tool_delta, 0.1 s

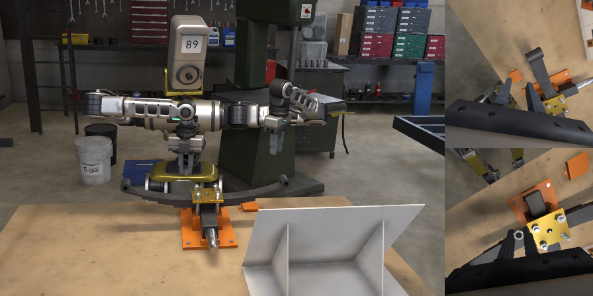R -105 539 1306, 0 100 0, 100 0 -9, 18. L 199 468 1347, 0 100 0, -55 0 -83, 30. Base. Camera 720, 1 33 94, 100 -3 0

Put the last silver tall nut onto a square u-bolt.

R477542494500500463482 L500500500500500500500 B500500500
